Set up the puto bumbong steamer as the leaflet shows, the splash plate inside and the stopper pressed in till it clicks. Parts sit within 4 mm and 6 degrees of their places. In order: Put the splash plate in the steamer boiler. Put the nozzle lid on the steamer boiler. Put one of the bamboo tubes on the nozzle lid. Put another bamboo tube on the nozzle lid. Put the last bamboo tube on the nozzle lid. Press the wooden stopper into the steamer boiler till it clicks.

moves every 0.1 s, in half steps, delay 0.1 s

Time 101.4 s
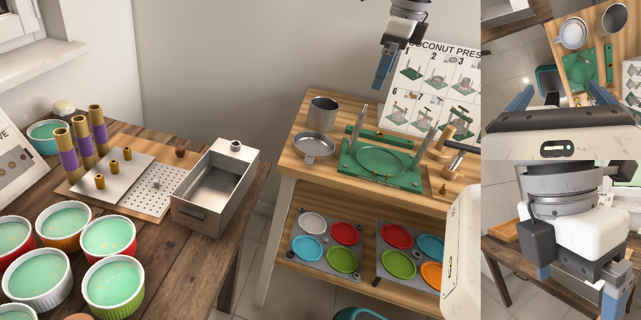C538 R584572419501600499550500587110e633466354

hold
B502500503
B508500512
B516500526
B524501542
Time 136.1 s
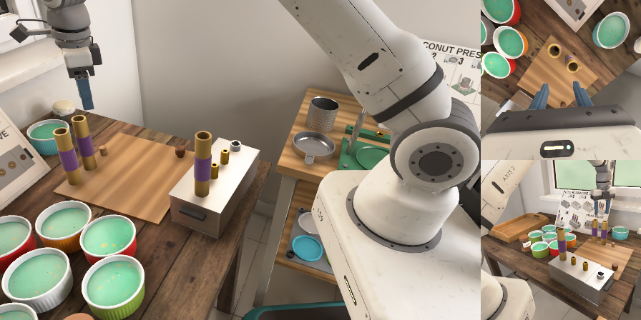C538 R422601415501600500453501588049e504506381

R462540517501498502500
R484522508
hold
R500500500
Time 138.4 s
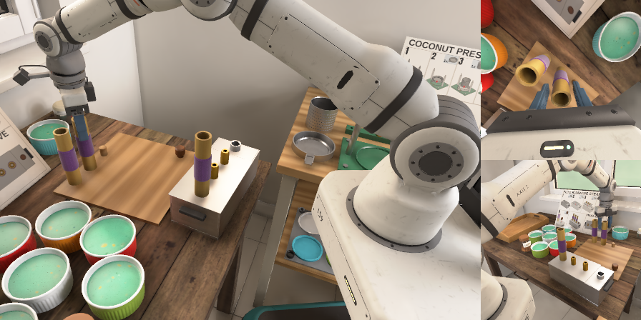C538 R415624418500600500452500588042e494526386

R500500500500500500467
hold
R502486499
R502462499
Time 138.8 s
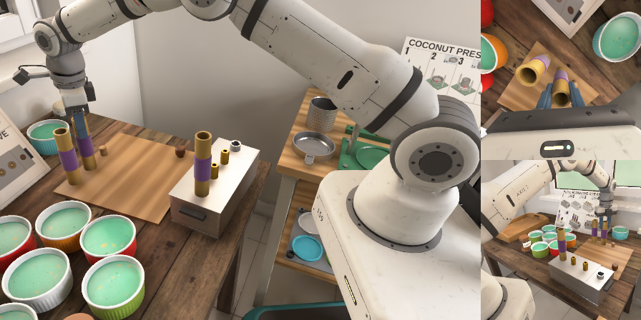C538 R415624418500600500452500588031e494526386

R509438497
R527422493500502500500
R550420487
R573432479500502500500
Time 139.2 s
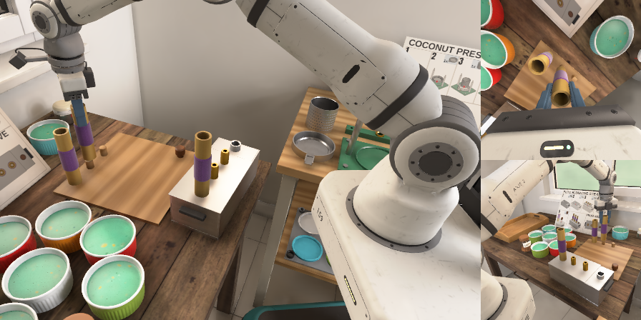C538 R417612418500600500453500588031e498517384

R586448474
R592458473499504498500
R594464472
R596470471
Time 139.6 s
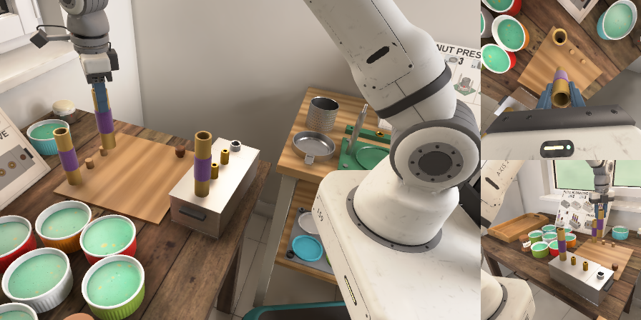C538 R435600413500600500455500589031e511497380

R598472471500502500500
R598474471500504500500
R598474471499504498500
R598474471
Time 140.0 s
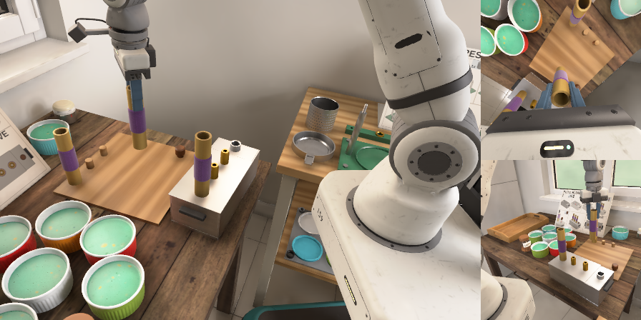C538 R455593406499600501456499590031e527483374

R598474471499502498500
R598476471
R598480472499502498500
R598486472499504498500
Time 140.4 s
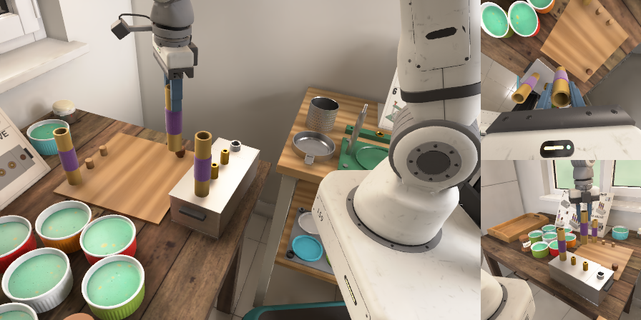C538 R474589401500600500458500591031e545473367

R586496474
R565510480500502500500
R540514488
R518508496
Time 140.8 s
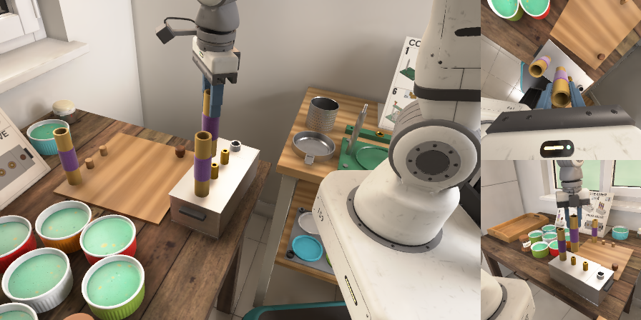C538 R495587395499600500460500591031e559468362

R504502499
hold
hold
hold
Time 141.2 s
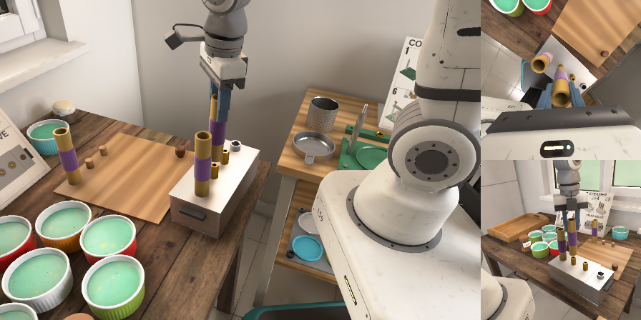C538 R497588394500600500460500592031e560468361

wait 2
R498514501
R498530501
R500536500
R500534500
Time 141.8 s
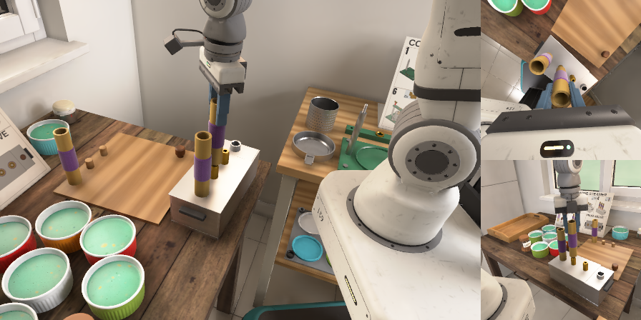C538 R497592394500600500460500592031e558468362

R500532500
R500532500
R500530500
R502526499
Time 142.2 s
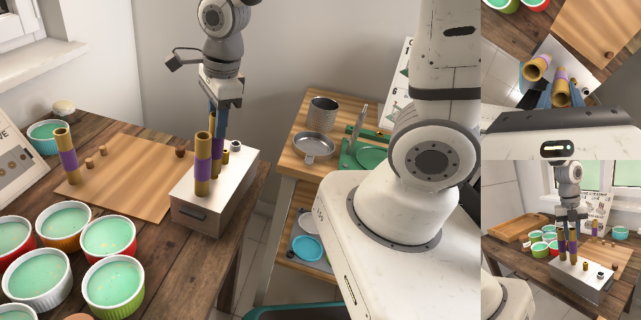C538 R497599394500600500460500592031e552470365

R500514500
R500504500
hold
hold
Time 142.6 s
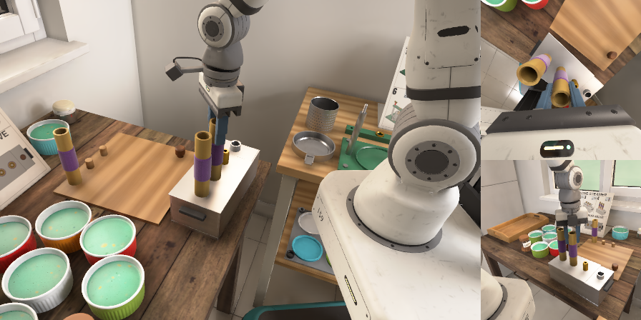C538 R497602394500600500460500592031e550471366

R500500500
hold
hold
hold
R500500500500500500518
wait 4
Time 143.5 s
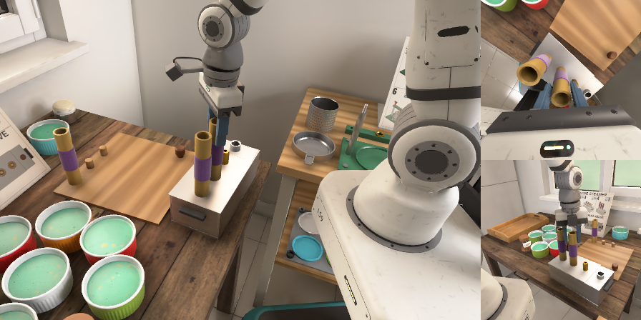C538 R497602394500600500460500592042e550471366

hold
R498490501
R498470501
R492446501
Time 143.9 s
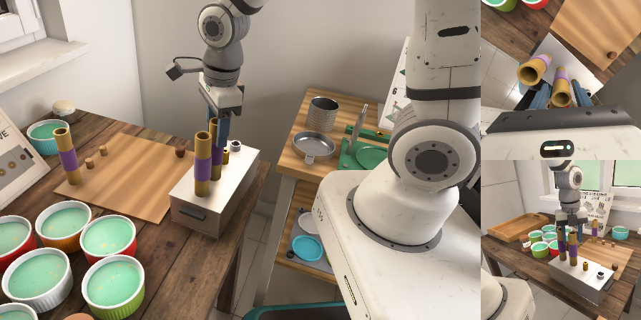C538 R497602394500600500460500592049e550471366

R473424503
R449420505500498500500
R425434509
R408452510499498498500
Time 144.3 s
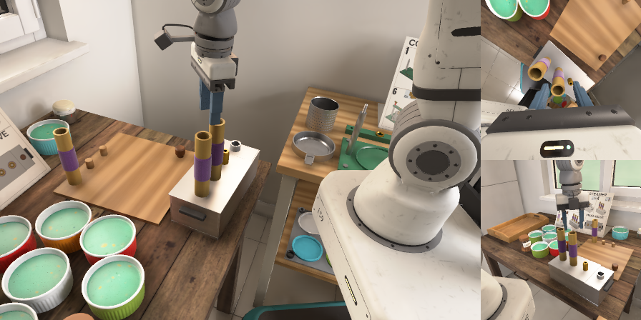C538 R493589395500600500460500592049e556469362

R400470511499498498500
R396482512500496500500
R395490513
R395496513499498503500
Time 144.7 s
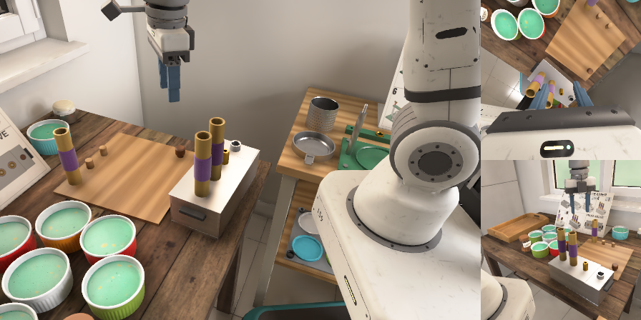C538 R470579397501600500458500591049e544473366

R395498513499498503500
R395500513501498502500
R392504512500498500500
R394510511500496500500
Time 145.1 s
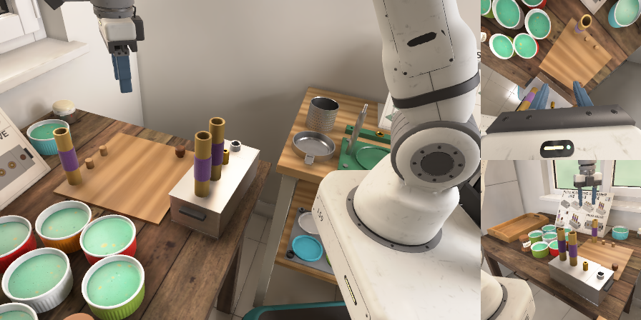C538 R447579400500600500456500590049e528482370

R396520512
R403532512501498502500
R411550512501498502500
R423570510501498502500
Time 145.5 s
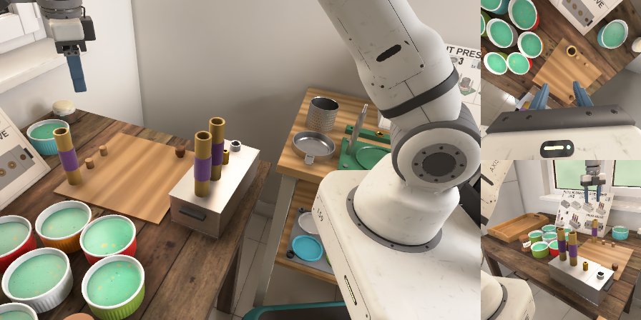C538 R425583402501600500454501589049e510497374

R443586507501498502500
R461588505501498502500
R480574503
R492554503
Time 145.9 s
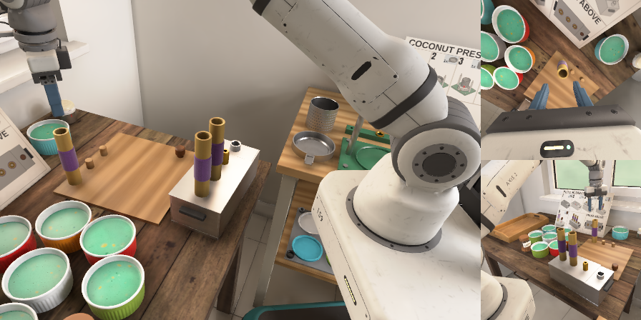C538 R412600404501600500453500588049e497514377

R500526500
R500508500
hold
R502500499500498500500
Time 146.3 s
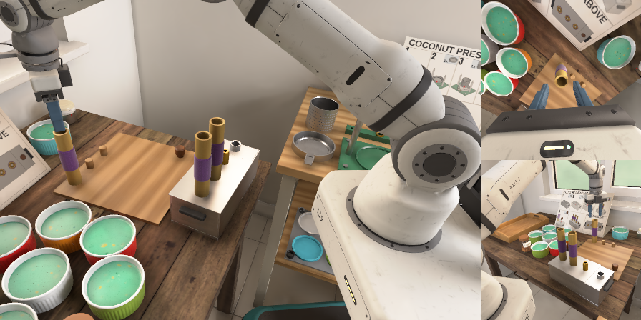C538 R411608404500600500453500588049e495517377

hold
hold
hold
R501520502
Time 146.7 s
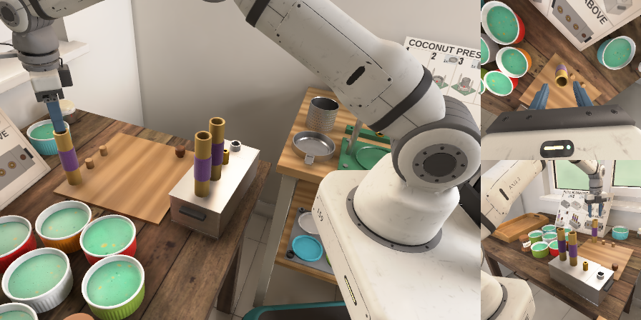C538 R411608404500600500452500588049e495517377

R501542502
R501558502
R500560500
R500550500
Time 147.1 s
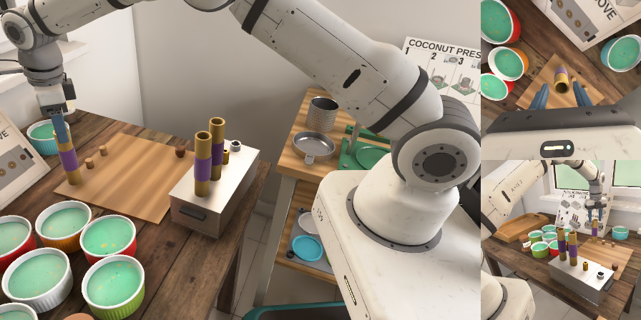C538 R411617404501600500452500588049e493520378

R500534500
R500516500
hold
R500500500
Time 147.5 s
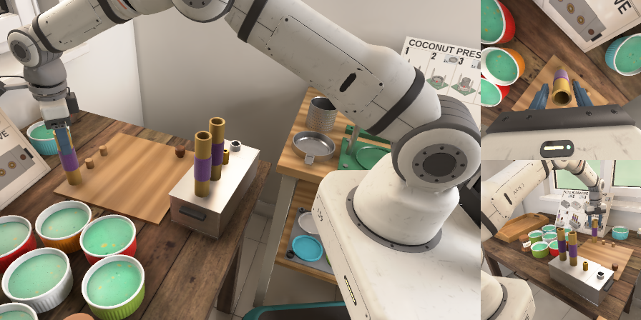C538 R411623404500600500452500588049e492524378

hold
R500500500500500500460
R500500500500500500460
R500500500500500500460
R502500499500500500460
hold
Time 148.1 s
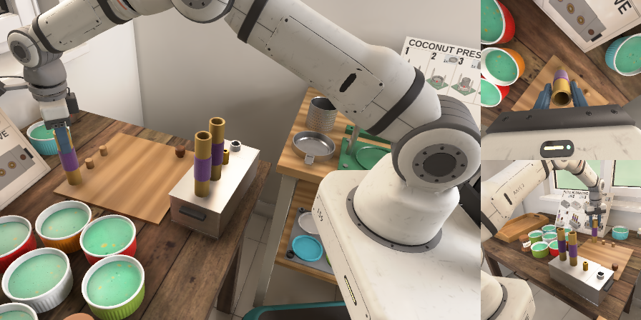C538 R411624404500600500452500588033e492524378

hold
R500494500
R500472500
R504446501
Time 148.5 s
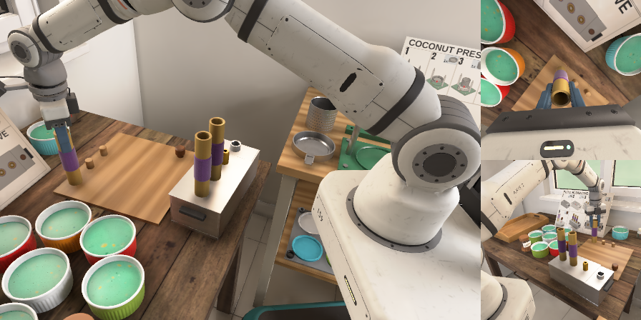C538 R411624404500600500452500588031e492524378

R523424500500502500500
R547416503
R572424505500502500500
R590442505500504500500
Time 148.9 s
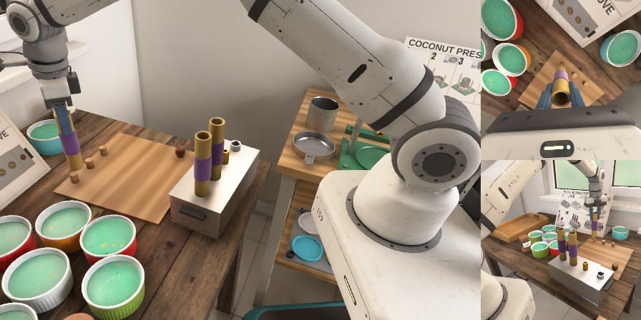C538 R416609404500600500453500588031e498513377

R601456503
R604462502499502498500
R607468503499502498500
R608472505499502498500
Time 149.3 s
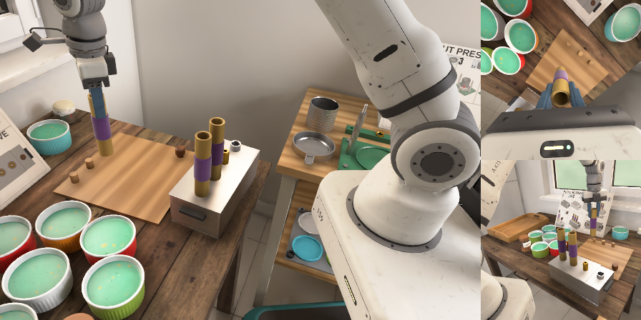C538 R436598405500600500455500589031e514494376

R608474505499504498500
R608474505
R608474505500502500500
R607476503500502500500
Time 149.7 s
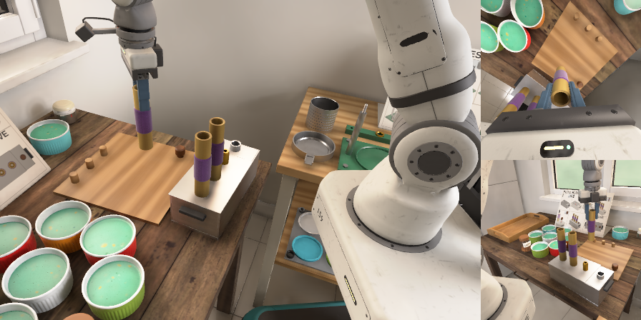C538 R459592406500600500457500590031e530481373

R607476503
R608478505499502498500
R609482505499504498500
R605490504
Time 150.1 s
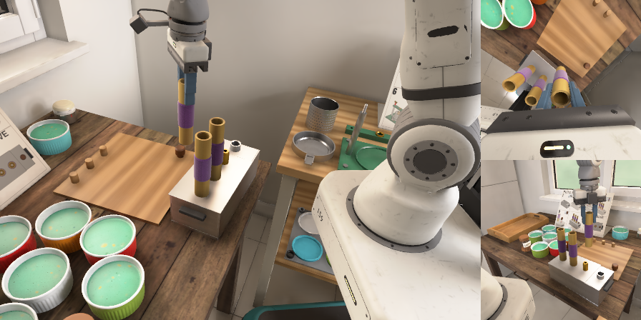C538 R480588407499600500458500591031e548472369

R586504504501502497500
R561514504501502497500
R530512502
R509506501
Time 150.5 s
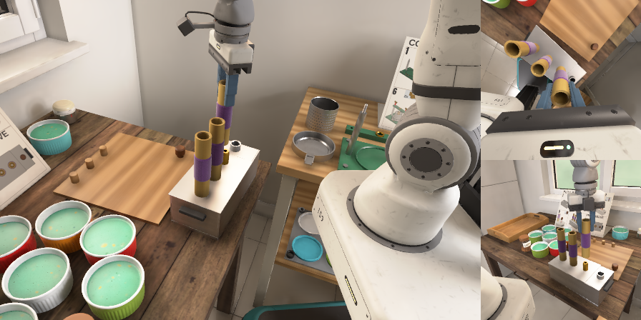C538 R500587408500600500460500592031e560468365

hold
hold
hold
hold
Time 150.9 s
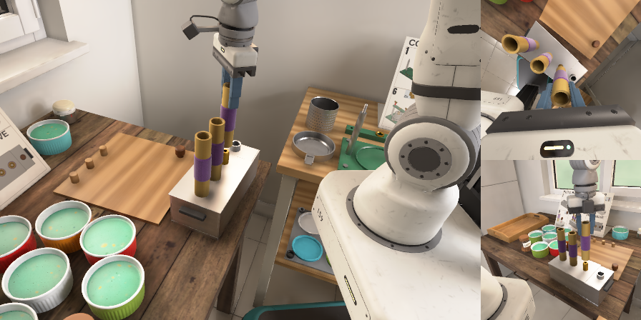C538 R502588408500600500460500592031e560468365

hold
R502514499
R502528499
R500534500
R498532501
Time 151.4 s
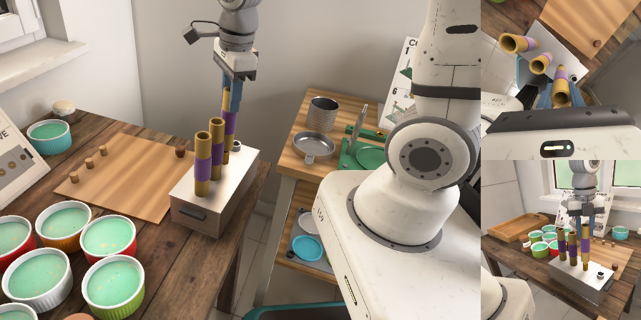C538 R503591408500600500460500592031e558469367

R500532500
R500532500
R500530500
R500526500
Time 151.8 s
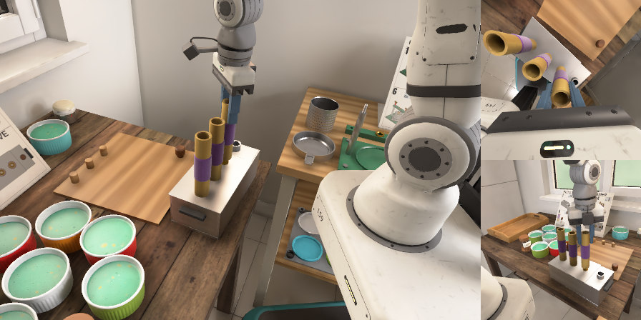C538 R503599408500600500460500592031e554471370

R500516500
hold
hold
R500500500
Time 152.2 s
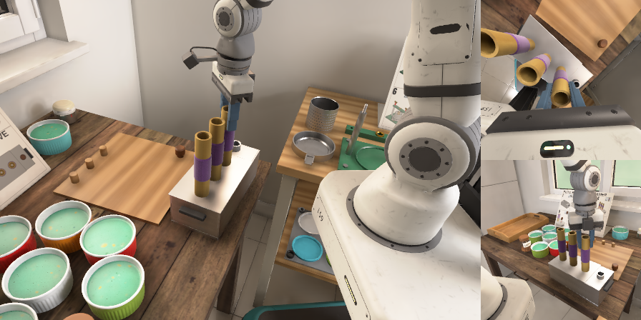C538 R503602408500600500460500592031e551472372

hold
hold
hold
R500500500500500500518
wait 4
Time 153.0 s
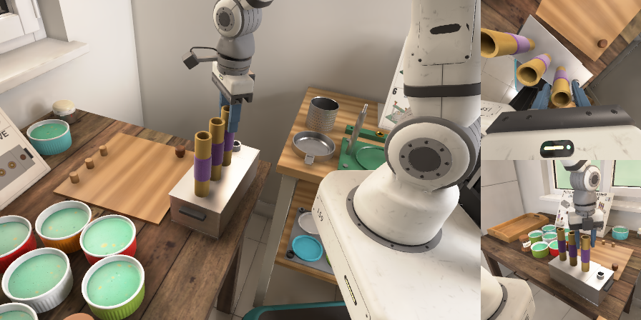C538 R503602408500600500460500592043e551472372

hold
R500490500
R500470500
R497444503499500503500
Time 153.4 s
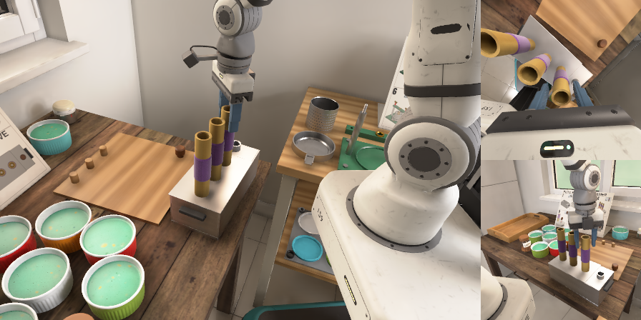C538 R503601408500600500460500592049e552471371

R489422510498500505500
R474416524496500508500
R455428541496500512500
R439452557494500513500
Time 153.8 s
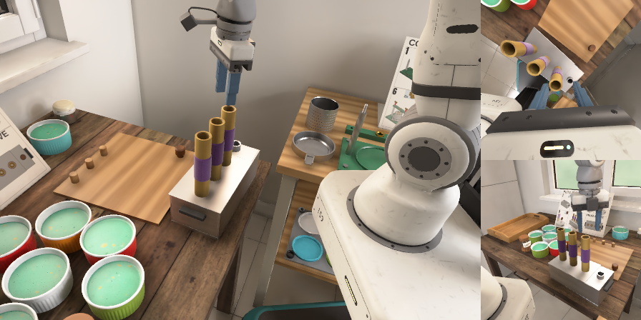C538 R499584412495600498460500592049e559469367

R428482567494500513500
R427508570494500513500
R430532566494500515500
R438552559495500516500
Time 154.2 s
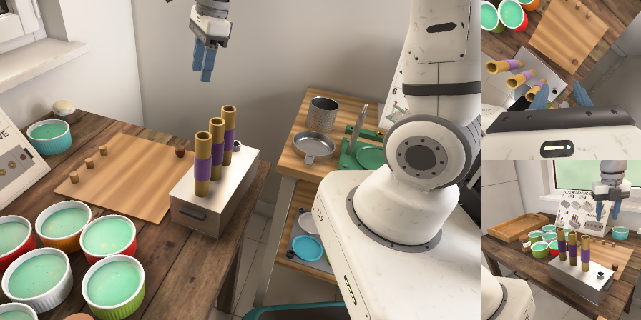C538 R485581424487599494460501592049e552472375

R449572547495500516500
R459584535494500515500
R471594525496500512500
R481600517496500512500
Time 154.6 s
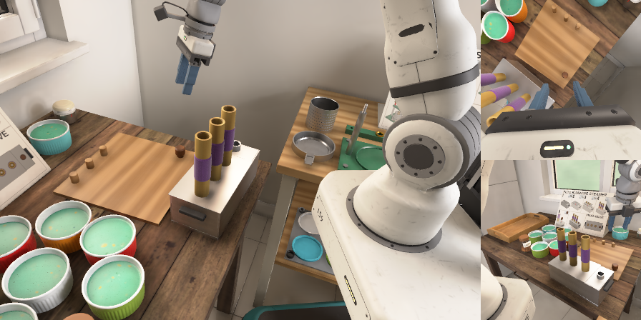C538 R473598435475596488460501591049e541481389

R489602510497502510500
R496602506499502509500
R498602501498500507500
R499594498498500507500
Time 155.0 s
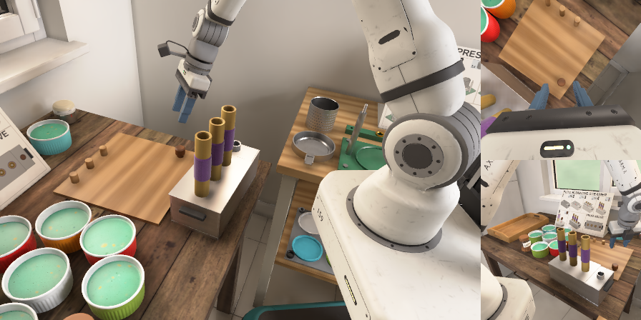C538 R471617437469594486460500592049e532491400

R500576500
R500552500499500503500
R500524500
R500508500
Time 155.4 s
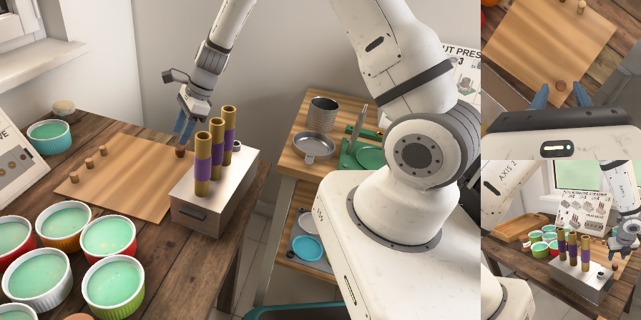C538 R470635437466593485460501592049e526501407

hold
hold
hold
R502524499
R504550499
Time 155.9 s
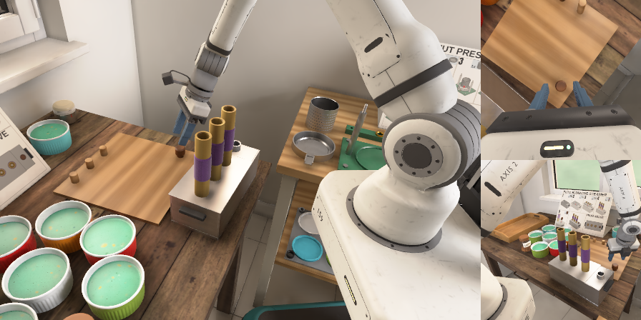C538 R470635437466593485460500592049e526502408

R502554499
R500540500
R502522499
hold
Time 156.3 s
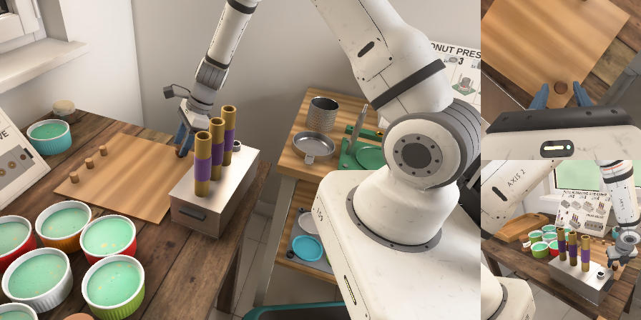C538 R471645436466593485460500592049e522508411

hold
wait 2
R500500500500500500460
R500500500500500500460
R500500500500500500460
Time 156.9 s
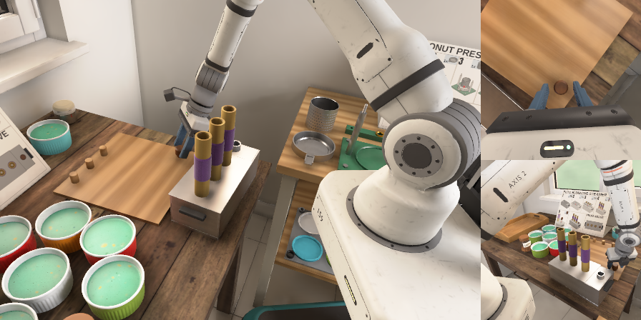C538 R471646436466593485460500592049e522509412

R500500500500500500460
R500500500500500500464
hold
R500496500
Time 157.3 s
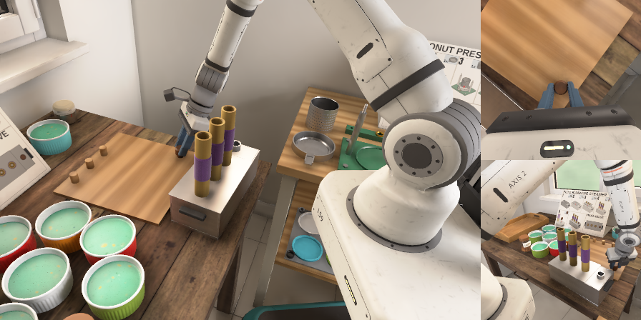C538 R471646436466593485460500592027e522509412

R500476500
R502452499
R508428497
R513412495
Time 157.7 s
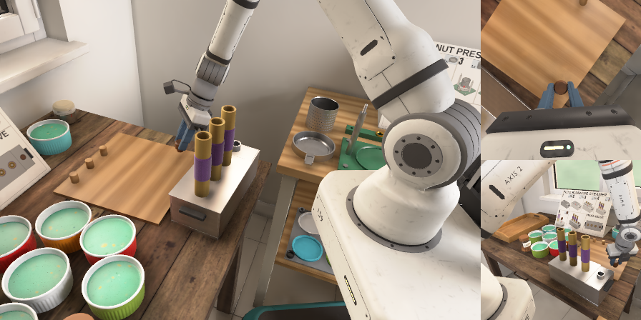C538 R471639436466593485460500592027e524506410

R524406490500500500500
R537412485
R553426482
R568440477
